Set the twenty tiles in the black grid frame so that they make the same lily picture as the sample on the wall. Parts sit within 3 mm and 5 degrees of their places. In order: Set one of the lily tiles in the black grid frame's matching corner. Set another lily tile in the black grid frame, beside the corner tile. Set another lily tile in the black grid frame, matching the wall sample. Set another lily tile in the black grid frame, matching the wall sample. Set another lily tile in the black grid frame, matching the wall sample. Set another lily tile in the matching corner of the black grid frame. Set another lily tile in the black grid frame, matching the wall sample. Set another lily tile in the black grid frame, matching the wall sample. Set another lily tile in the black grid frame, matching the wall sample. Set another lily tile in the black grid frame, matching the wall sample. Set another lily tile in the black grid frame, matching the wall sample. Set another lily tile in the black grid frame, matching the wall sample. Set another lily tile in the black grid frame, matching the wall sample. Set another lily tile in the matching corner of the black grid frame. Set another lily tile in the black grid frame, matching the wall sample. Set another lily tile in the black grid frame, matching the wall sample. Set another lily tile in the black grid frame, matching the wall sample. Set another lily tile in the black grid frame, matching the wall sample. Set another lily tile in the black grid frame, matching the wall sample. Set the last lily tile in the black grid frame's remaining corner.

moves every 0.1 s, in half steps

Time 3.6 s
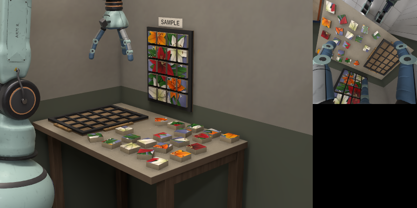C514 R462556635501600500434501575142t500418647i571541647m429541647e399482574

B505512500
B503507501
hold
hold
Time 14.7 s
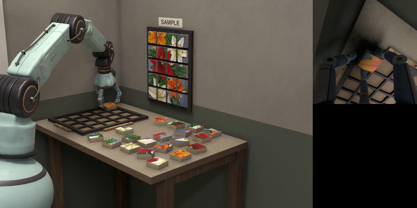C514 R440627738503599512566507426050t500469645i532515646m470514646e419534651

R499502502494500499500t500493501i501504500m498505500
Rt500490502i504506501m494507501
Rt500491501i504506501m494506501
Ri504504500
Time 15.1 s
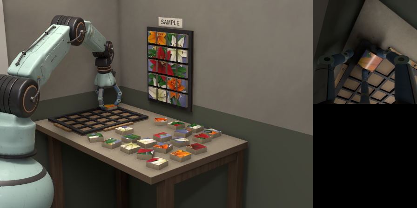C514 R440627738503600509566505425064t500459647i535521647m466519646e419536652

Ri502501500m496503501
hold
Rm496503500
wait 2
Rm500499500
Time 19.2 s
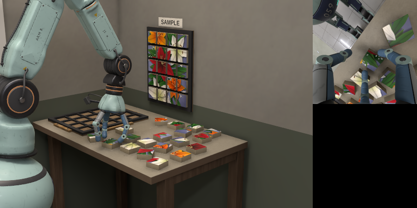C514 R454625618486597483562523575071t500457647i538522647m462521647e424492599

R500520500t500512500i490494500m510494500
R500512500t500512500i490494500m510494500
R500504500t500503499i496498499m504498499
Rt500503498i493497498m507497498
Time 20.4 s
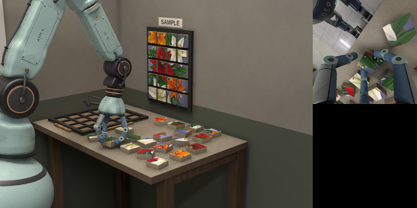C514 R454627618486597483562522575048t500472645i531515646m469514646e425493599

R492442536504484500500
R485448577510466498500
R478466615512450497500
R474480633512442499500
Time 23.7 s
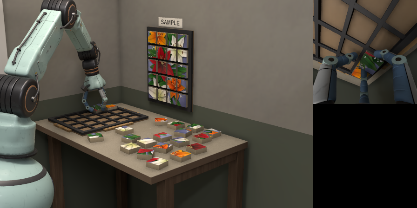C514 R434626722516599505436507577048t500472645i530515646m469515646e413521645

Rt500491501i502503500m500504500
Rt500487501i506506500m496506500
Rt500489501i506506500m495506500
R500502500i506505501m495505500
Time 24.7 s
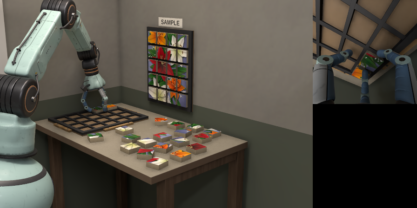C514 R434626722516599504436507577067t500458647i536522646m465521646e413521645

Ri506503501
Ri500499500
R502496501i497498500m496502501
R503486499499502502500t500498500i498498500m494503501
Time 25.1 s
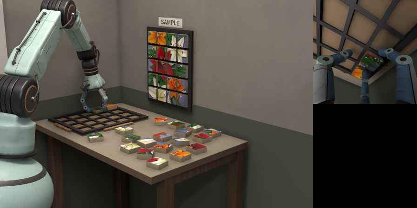C514 R434625722517599504436507577070t500458647i538522647m463522647e413520644

R509464489499508502500
R520448472500516504500m500500499
R542454442501530507500m502499499
R560470415499542511500
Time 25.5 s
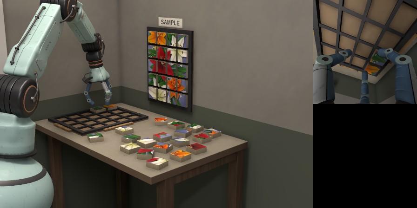C514 R440616713513599502450504587072t500456647i538522647m461523646e415514638

R572482401499550513500
R575488398499554513500m501499500
R572492399497554512500
R572494401496556509500
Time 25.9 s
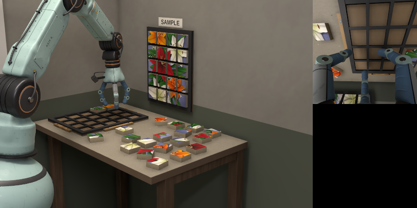C514 R456614691504600498488502599072t500456647i538522647m462522646e423506626

R575496398494558508500
R575498398491556509500
R574500400491556509500
R574502400490556507500
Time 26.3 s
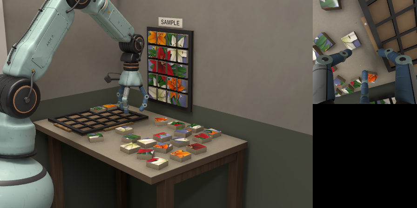C514 R471614671496600494525507596071t500456647i538522647m462522646e430503616

R575504398490554507500
R573506397488552508500
R572510401487550505500
R572514405487548505500
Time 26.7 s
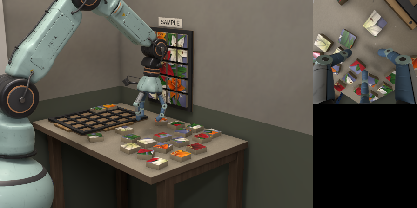C514 R489615646487599489564517575071t500456647i538522647m462522646e438504610

R559520419489538504500
R548522434490530502500
R526518463493516501500
R513514486496506500500
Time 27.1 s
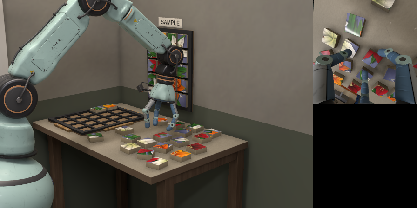C514 R497620634482597486577522560071t500456647i538522647m462522646e446508607

R503508497498502499500
hold
hold
hold
hold
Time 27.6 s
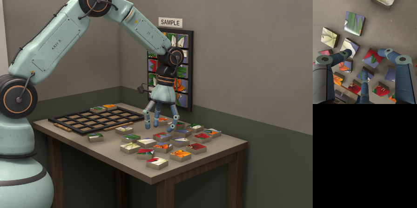C514 R497620634482597486577522560071t500456647i538522647m462522646e447509607

R502516501
R504530500
R504534500
R502530501t500506500i494497500m505497500
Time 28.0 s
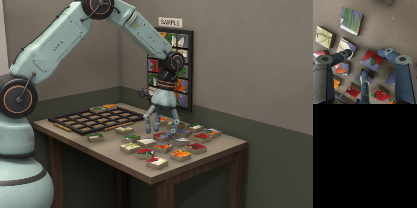C514 R498625634482597486577523560071t500456647i538522647m462522646e449511608

R500520500t500512500i489494500m510494500
R500512500t500512500i489494500m510494500
R500506500t500503500i496498499m504498500
Rt500503498i493497497m507497498
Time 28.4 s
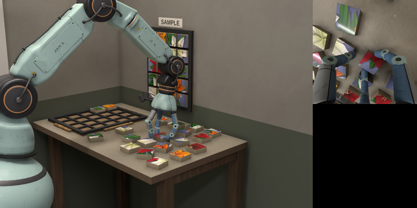C514 R498628634482597486577522560053t500467647i531517647m468517647e450513609

Rt500502499
Rt500506499i490496498m509496498
hold
Rm509497498
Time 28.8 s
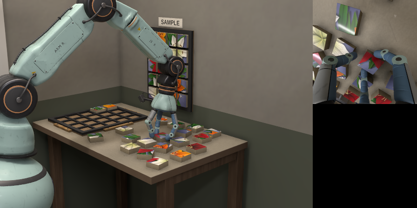C514 R498628634482597486577522560049t500471645i530515646m469515646e450513609

hold
R500496500
R500490500
R496474505500496500500
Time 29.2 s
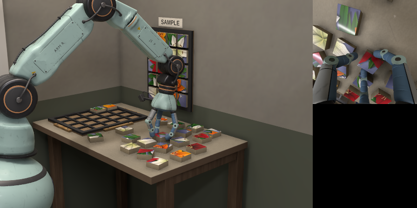C514 R498627634482597486577522560048t500472645i530515647m469515646e450512609

R486452516504488500500
R466444537512470499500
R439456567520446496500
R417470590525428494500
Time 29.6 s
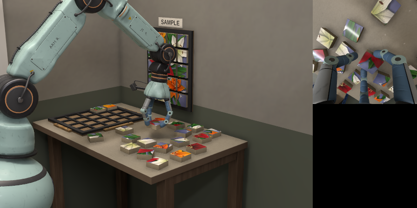C514 R493618640486598489566518573048t500472645i530515647m468514646e441505608

R411480598525420494500
R412486596524416491500
R414490597525412489500
R415492595522410486500
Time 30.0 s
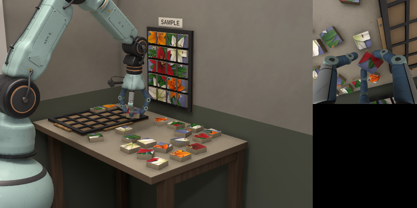C514 R471614664496600503502497600048t500472645i530515647m468514646e428498610

R416494593519408482500
R416496592518406480500
R420500589515406476500
R423502586512406475500
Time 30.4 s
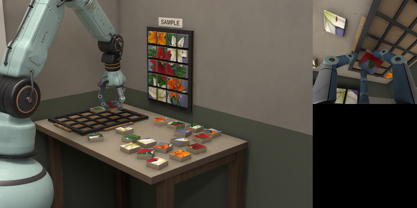C514 R453613684505599516436491576048t500472645i530514647m468514646e420497613

R427502583509404471500
R431504579505406469500
R433506575503406469500
R436508572502408466500
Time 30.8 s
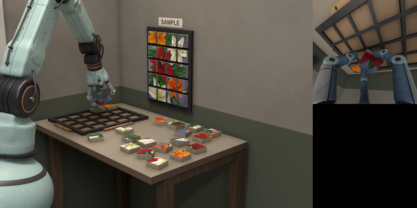C514 R438614702512596526401509513048t500472645i530514647m469514646e415499620

R441510567501410465500
R446512561498416466500
R454516552497428468500
R468516536497450477500
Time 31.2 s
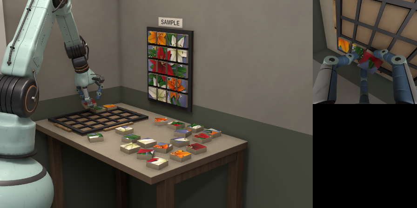C514 R425616716518592534418533453048t500472645i530514647m469514646e410503628

R485514518499472488500
R496508505500488496500
R498504499
hold
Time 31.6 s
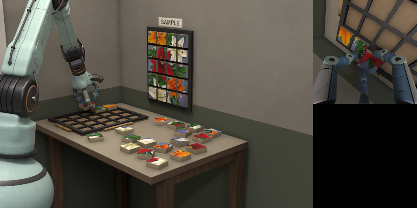C514 R423618718518592535427537442048t500472645i530514647m469514646e409504630

R500500500
hold
hold
R499512497504500502500
R496524494505502504500
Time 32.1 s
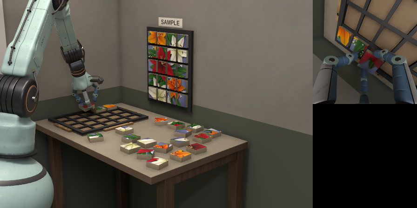C514 R423620718518591537427537443048t500472645i530514647m469514646e409504630

R498524495
R499520497
R498514499
R499508497
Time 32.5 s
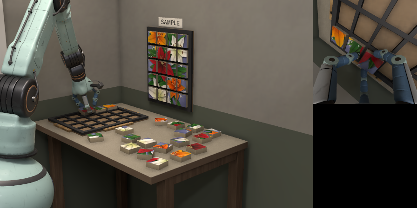C514 R423624717517591537426537444048t500472645i530514647m469514646e409506632

R501506494
R501504492498500499500
R501504498489500499500
R498506504481500498500t500499500i492498498
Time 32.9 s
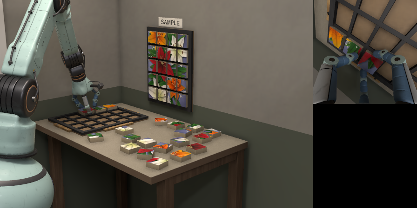C514 R423625717517593532426534442047t500472645i529514646m467514646e409506632

R498506504486500498500t500496500i496501499m506500499
Rt500490501i502505500m500504500
Rt500487501i506507500m496506500
Ri507508500m496507500
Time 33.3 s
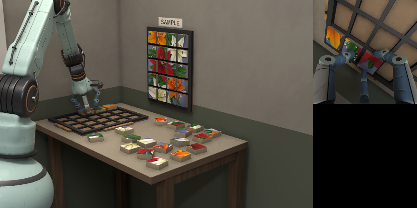C514 R423626717518594528426532441059t500462646i531516646m465518646e409508634

Ri508507500m497506500
Ri508507501
Ri507507501m500501500
Ri507507501
Rm500499500
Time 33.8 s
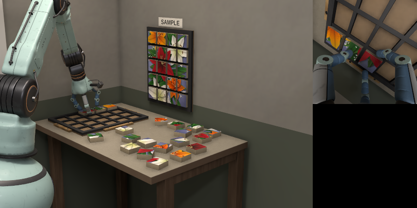C514 R423625717518594528426532440066t500459646i535519645m464522646e409508634

Ri507507502
Ri500500501
Ri497497500
hold
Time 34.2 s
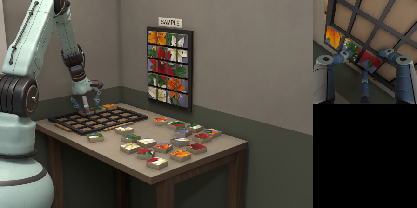C514 R423626717518594528426532441070t500459646i538523647m463521646e409508634

R500494500501502503500
R499484497501504503500t500498500i500499500m499501500
R502462486501508503500
R508446468498512505500
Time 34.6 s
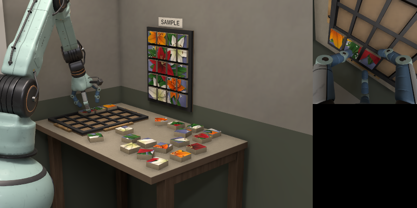C514 R423620715517594528423531444070t500457646i538522647m463522646e409506631

R519454434494512508500
R528470401491510509500
R532482383489510510500
R532490381486510511500
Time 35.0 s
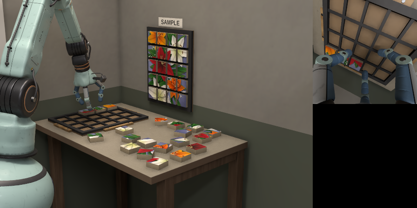C514 R429614693513597521417522449071t500457646i538522647m463522646e411496617

R532496381486512511500
R533500379486512511500
R533504379486514511500
R533506379487514509500
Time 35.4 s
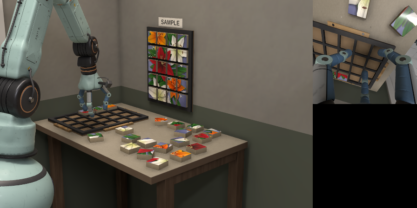C514 R437614666506599511411510456071t500457646i538522647m463522646e412490604

R532512383487514509500
R533516385485516509500
R530522401488514508500
R521526424489510504500
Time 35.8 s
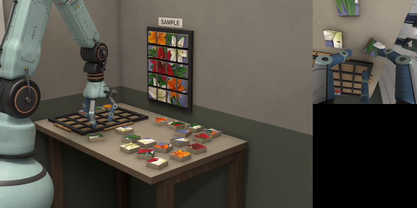C514 R443618643501600503406501466071t500457646i538522647m462522646e413487596

R512522455492506503500
R506516483
R502508495
hold
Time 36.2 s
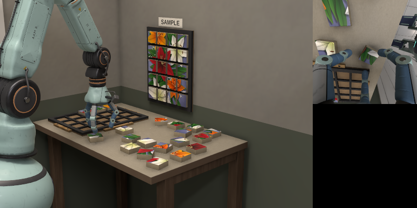C514 R444621639500600500406500467071t500457646i538522647m462522646e414488596

hold
hold
hold
R504516502
R505532502500498500500
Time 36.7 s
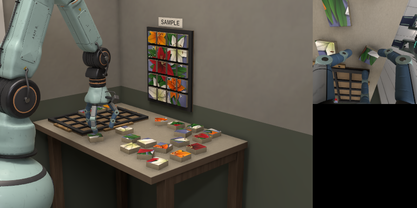C514 R444622639500600500406500467071t500457646i538522647m462522646e415489597

R505536502
R502530501t500506500i495497500m505497500
R500520500t500512500i489494500m510494500
R500512500m510494500
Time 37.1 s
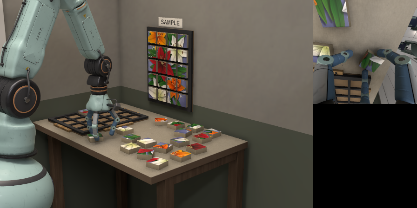C514 R445629639500600500406500466062t500462646i534520647m466520647e419491602

R500506500t500502499i496498499m503498499
Rt500502499i494497498m506497498
hold
Rt500505499i492496498m508496498
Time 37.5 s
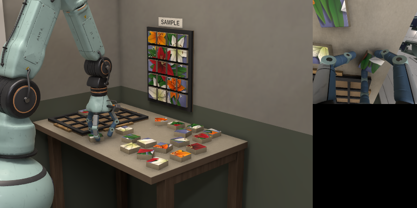C514 R445629639500600500406500466052t500468645i531516646m469516646e419492603

hold
Rt500502500
hold
R500496500
R500490500
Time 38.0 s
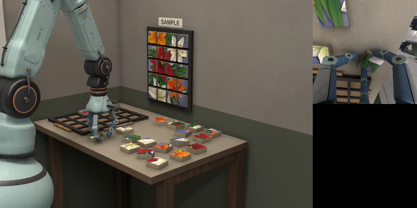C514 R445629639500600500406500466049t500470645i531515646m469515646e419492602

R498476504
R495454511
R483444532504494500500
R467452568507486499500
